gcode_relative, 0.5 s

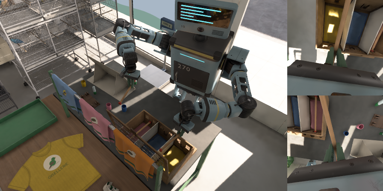R 435 -269 320, 8 2 -100, 20 -98 -1, 11. L 532 148 226, 8 -2 -100, -26 -97 0, 11. Base. Camera 1220 337 1242, -59 -38 -72, -55 84 0

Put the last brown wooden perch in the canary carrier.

T1 G91 G1 X0.0 Y0.0 Z0.0 A0.0 B0.0 C0.0 S0.0
T2 G91 G1 X30.5 Y7.2 Z-66.5 A0.5 B0.2 C3.8 S0.5
